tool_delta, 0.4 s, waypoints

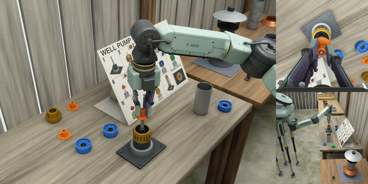R 23 565 746, -1 100 0, -95 -1 -32, 16. Base. Camera 740, 1 56 83, 100 -2 0

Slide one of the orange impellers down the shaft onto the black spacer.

R500500550501500502493 B500500500
